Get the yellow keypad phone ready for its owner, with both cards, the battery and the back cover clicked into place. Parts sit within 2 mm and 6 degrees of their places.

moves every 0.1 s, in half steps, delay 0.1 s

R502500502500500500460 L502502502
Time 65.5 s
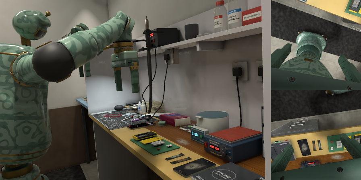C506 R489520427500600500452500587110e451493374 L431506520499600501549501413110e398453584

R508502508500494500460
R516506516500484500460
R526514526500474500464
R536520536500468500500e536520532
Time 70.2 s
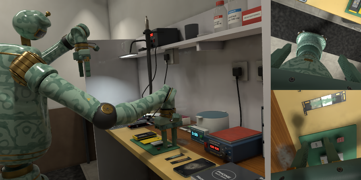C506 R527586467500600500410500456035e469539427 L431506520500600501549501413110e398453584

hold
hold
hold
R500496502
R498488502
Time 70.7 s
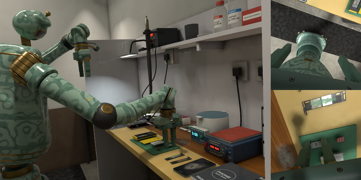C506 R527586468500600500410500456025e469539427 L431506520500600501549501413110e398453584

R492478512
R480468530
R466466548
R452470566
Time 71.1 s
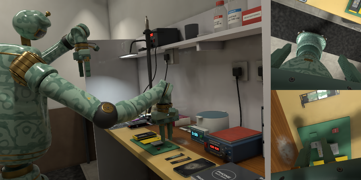C506 R522579473500600500410500456025e469538427 L431506520500600501549501413110e398453584

R444480576
R442490580
R440498582502500502500e496510538
R440504582e492514542
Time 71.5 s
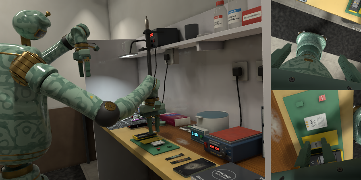C506 R509575491500600500410500456025e469539434 L431506520499600501549501413110e398453584

R448512570e492512540
R460518556
R474520536
R488518518
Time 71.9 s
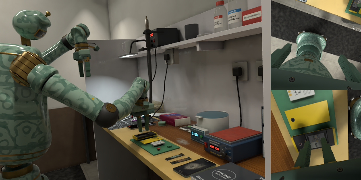C506 R501578502500600500410500456025e468541440 L431506520500600501549501413110e398453584

R498512506
hold
hold
hold
R502510500498500500500
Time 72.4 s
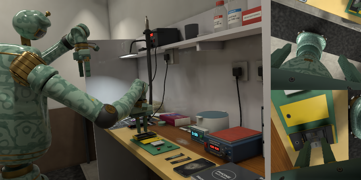C506 R500580503500600501410500456025e467543442 L431506520500600501549501413110e398453584

R504516500
R504518500
R502516500
R502512500
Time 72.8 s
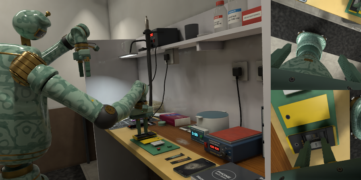C506 R500582503500600500410500456025e466543442 L431506520500600501549501413110e398453584

hold
R502504502
hold
hold
hold
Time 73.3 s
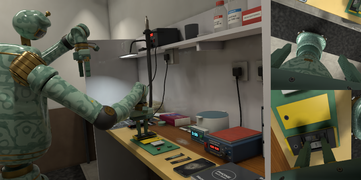C506 R500584503500600500410500456025e465544442 L431506520500600501549501413110e398453584

R502502502498500500505
hold
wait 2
R502500500
R502498500
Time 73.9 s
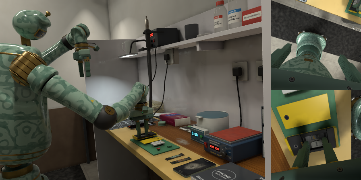C506 R500584503500600499410500456030e465544442 L431506520500600501549501413110e398453584

R500498500
R500498502
hold
hold
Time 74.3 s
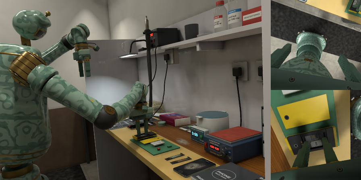C506 R500583503500600499410500456030e466544442 L431506520500600501549501413110e398453584

R502502500500500500470
hold
hold
hold
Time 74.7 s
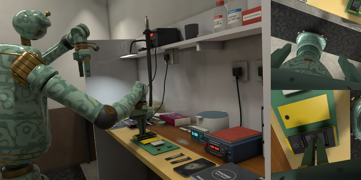C506 R500582503500600499410500456000e466543442 L431506520500600501549501413110e398453584

R502504502
R502508502
R502510500
R502514500
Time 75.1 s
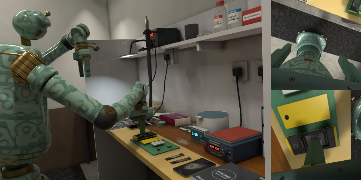C506 R500583503500600499410500456000e466544442 L431506520500600501549501413110e398453584

R502516500
R502514502
hold
R502506502
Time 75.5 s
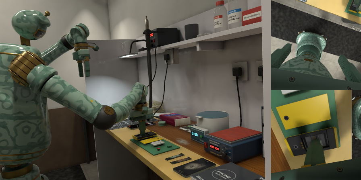C506 R500584503501600499410500456000e465544442 L431506520500600501549501413110e398453584

R500498500
R500488502
R502478502500500500540
R502482500
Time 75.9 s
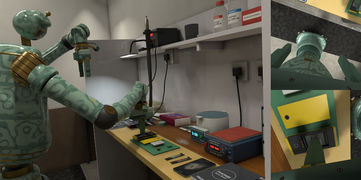C506 R500581503500600499410500456015e467543442 L431506520500600501549501413110e398453584

R502492500
R502498502
R502500502
hold
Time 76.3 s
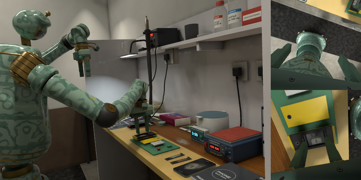C506 R500580503500600499410500456040e467542442 L431506520500600501549501413110e398453584

hold
R506498488500500500485e498504488
R512494470
R522490448500502500500
R528490430500504502500
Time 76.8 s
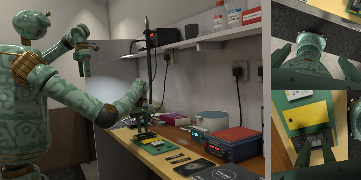C506 R502578499501600499410500457025e468541437 L431506520500600501549501413110e398453584

R534492412
R538492402500502500500e494494426
R538500400
R536510404500502500500
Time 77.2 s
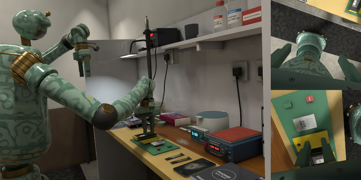C506 R509576479500600500409500459025e467540421 L431506520500600501549501413110e398453584

R530522424500504500500
R522530448
R512528474
R504518490
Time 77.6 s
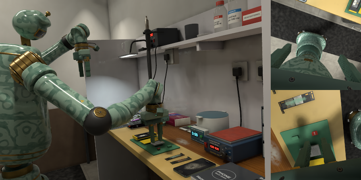C506 R514580464500600500408500460025e464541414 L431506520500600501549501413110e398453584

R502510500
hold
hold
hold
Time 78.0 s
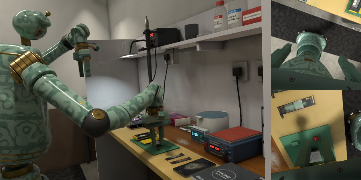C506 R514582463500600500408500460025e463541414 L431506520500600501549501413110e398453584

R502508500500496500500
R502516500500492500500e492512506
R502518502498494500500
R502516502
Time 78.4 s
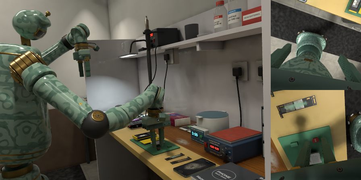C506 R514584463500600500410500457025e463543415 L431506520500600501549501413110e398453584

R502512500500498500500
R502508500
hold
hold
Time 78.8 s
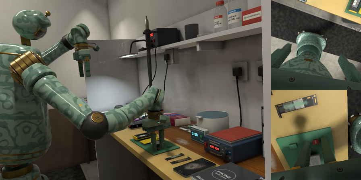C506 R514586463500600499410500456025e462544416 L431506520500600501549501413110e398453584

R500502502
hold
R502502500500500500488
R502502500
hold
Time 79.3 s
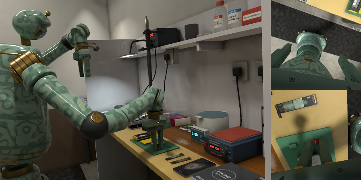C506 R514586463500600499410500456014e462544416 L431506520500600501549501413110e398453584

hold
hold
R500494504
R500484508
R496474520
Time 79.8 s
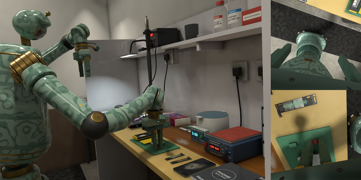C506 R514584464500600499410500456015e462543416 L431506520500600501549501413110e398453584

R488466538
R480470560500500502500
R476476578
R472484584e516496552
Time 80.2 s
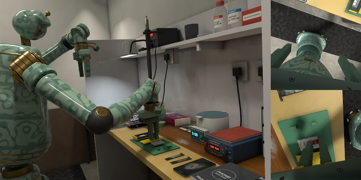C506 R511578473500600499410500456015e465541419 L431506520500600501549501413110e398453584

R472492586e510502556
R470500586e506504560
R472506582
R478514568
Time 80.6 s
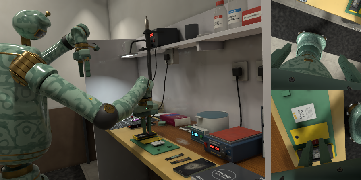C506 R504576492500600499410499456015e468541432 L431506520500600501549501413110e398453584

R484520548
R492518526
R498514512
hold
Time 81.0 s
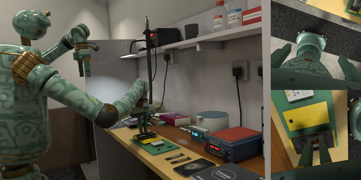C506 R501579501500600499410499456015e467542440 L431506520500600501549501413110e398453584

hold
hold
R502510500
R502518500
R502518502
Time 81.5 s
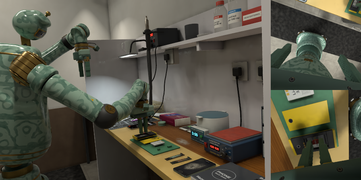C506 R501581501500600499410499456015e466543441 L431506520500600501549501413110e398453584

R502516502
R502512502
R502508502
hold
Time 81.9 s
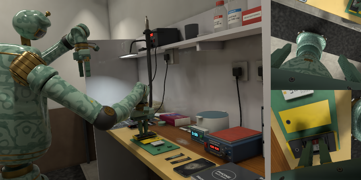C506 R501584501500600499410500456015e465544441 L431506520500600501549501413110e398453584

hold
hold
R502502500500500500505
hold
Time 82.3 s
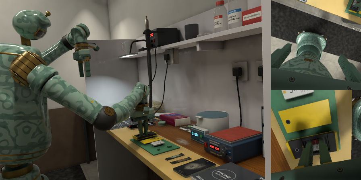C506 R501584501500600499410500456015e465544441 L431506520500600501549501413110e398453584

hold
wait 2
R502498500
R502496500
hold
